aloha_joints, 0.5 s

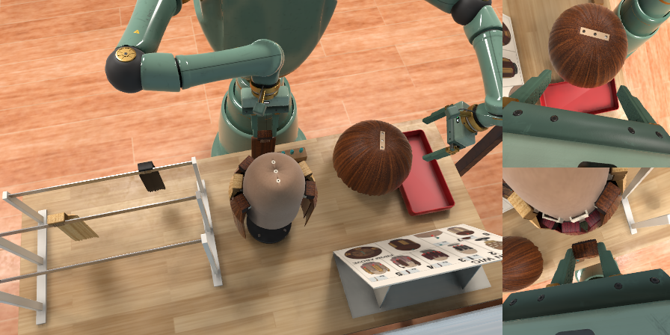R joints 103 28 -98 125 -141 106 73, 409 -86 313, 33 -5 -94, -14 -99 0, 37. L joints 71 58 -70 72 143 -110 -66, 479 364 236, -19 -46 -87, -93 38 0, 110. Torso joints 357. Base. Camera 920 -231 1205, -42 9 -90, 20 98 0
[1.241, 1.021, -1.216, 1.265, 2.501, -1.922, -1.148, 1.00, 1.793, 0.487, -1.715, 2.188, -2.458, 1.859, 1.272, 0.34, 0.357, 0.000, 0.000, 0.000]

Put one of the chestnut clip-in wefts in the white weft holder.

[1.241, 1.020, -1.216, 1.264, 2.500, -1.922, -1.148, 1.00, 1.809, 0.893, -1.754, 2.237, -2.395, 1.666, 0.887, 0.00, 0.357, 0.000, 0.000, 0.000]
